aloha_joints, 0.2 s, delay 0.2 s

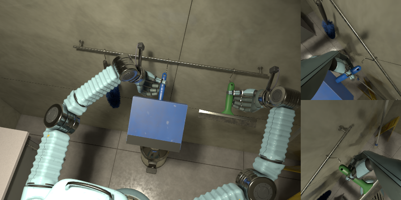R joints 57 85 -26 61 101 -94 90, 536 -460 1241, 27 90 -35, 26 -42 -87, 16, tips 17 72 128, 24 105 127, 7 105 127, -11 104 123, -27 122 105. L joints 89 18 -41 68 76 -88 144, 571 -186 1238, 0 -96 -27, -27 -26 93, 15, tips 15 -74 125, 24 -104 127, 7 -108 128, -11 -112 124, -28 -126 106. Torso joints 487. Camera 91 -145 2118, 41 1 -91, 5 -100 2
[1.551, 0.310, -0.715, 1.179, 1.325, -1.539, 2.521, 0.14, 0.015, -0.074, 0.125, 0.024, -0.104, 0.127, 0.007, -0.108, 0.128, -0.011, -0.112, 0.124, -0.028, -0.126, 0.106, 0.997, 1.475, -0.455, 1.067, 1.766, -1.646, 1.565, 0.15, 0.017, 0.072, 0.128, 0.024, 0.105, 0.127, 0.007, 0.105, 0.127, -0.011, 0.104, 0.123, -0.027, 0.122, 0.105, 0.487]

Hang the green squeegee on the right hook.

[1.563, 0.290, -0.716, 1.146, 1.327, -1.537, 2.517, 0.00, 0.018, -0.086, 0.122, 0.024, -0.097, 0.125, 0.006, -0.102, 0.126, -0.011, -0.105, 0.122, -0.028, -0.127, 0.105, 1.012, 1.469, -0.461, 1.039, 1.753, -1.654, 1.546, 0.01, 0.017, 0.085, 0.123, 0.023, 0.096, 0.125, 0.006, 0.100, 0.126, -0.011, 0.102, 0.122, -0.027, 0.123, 0.105, 0.487]
